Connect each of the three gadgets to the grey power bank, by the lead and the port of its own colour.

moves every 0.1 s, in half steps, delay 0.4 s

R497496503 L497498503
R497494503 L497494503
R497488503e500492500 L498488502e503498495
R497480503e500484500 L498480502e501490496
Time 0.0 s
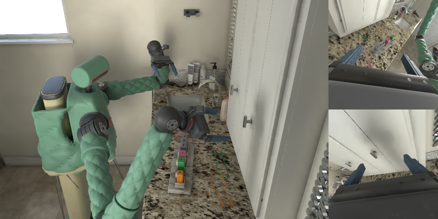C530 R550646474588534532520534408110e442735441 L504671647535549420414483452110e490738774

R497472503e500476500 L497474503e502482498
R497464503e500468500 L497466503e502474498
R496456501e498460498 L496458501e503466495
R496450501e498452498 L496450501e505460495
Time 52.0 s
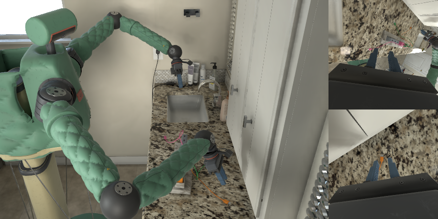C530 R563734495542588479463495407027e465665407 L524695659515579440496440420030e412619759

R500538500499510496500 L498538539511522477500
R498528500 L498534521505512487500
R498514498 L499520506503506495500
hold
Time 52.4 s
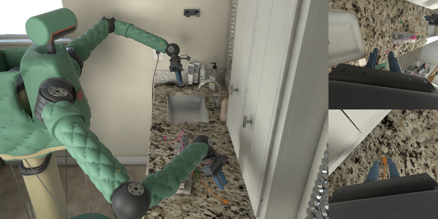C530 R564745498545583467442499418027e470673413 L524700678520580443461453421030e401626763

L497496497
hold
R498498498
hold
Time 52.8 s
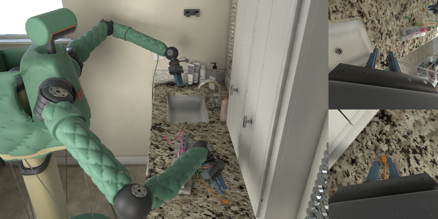C530 R564752499545582465439499421027e471677415 L524707684523580445447463424030e399630764

hold
hold
hold
hold
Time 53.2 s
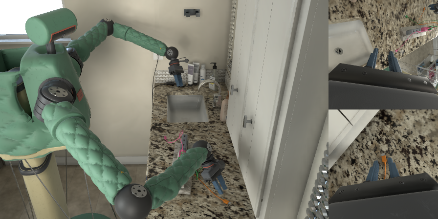C530 R564752499545582465439499421027e471677415 L524707684523580445447463424030e398630764

R499498496 L497496497
R499498494
L499496496
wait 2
R503510495
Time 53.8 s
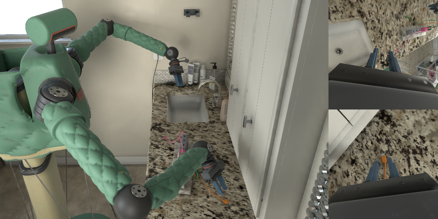C530 R564752498545582465439499421027e471677415 L524707684523580445447463424030e399630764

R509524492500498500500
R510534490e511512514
R508538490e511512514
R507536492500500498500
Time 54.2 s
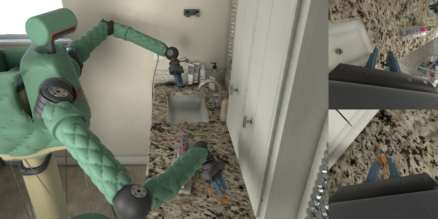C530 R565752498545582465439499421027e471677415 L524707684523580445447463424030e399630764

R505528495
R502520498
R500514498
R500506498
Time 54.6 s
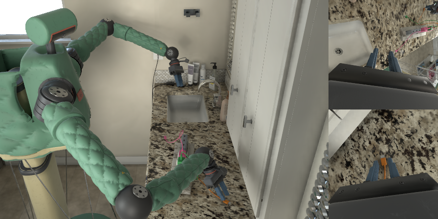C530 R567762496545582465439499421027e472679417 L524707684523580445447463424030e399630764

hold
R498498498
R498498498500498500473
hold
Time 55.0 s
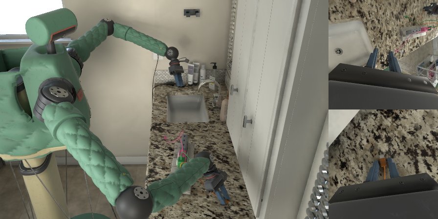C530 R568765496545582465439499420027e472681417 L524707684523580445447463424030e399630764

R498498498500500500500
hold
hold
hold
hold
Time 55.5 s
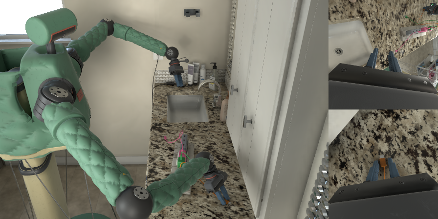C530 R568765496546582465440499420021e472681417 L524707684523580445447463424030e399630764

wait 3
R498480498
R498460498
R498438498
R498422500500498500500e507472496
R495410505495490503500e509464496
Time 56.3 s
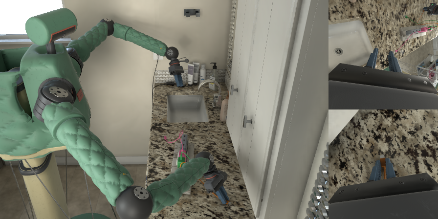C530 R568764496546582465440499420015e472681417 L524707684523580445447463424030e399630764

R492408512489478506500e510464498
R488414519483466508500e513464501
R483424524480460511500
R481438527478458511500
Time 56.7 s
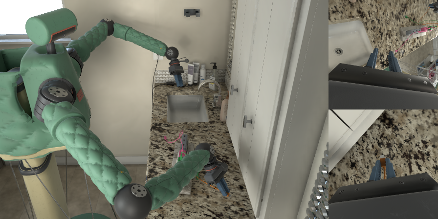C530 R568751496546582465441499419015e471676415 L524707684523580445447463424030e399630764

R480442531476456511500
R479450533475456509500
R477454536475456509500
R475458538475456509500
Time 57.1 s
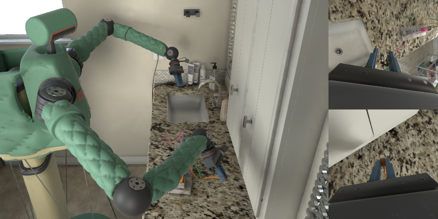C530 R564732502550580467469481407015e472666413 L524707684523580445447463424030e399630764

R476462540475458509500
R474466540473458510500e527476521
R474468540473458510500
R474470542473458508500
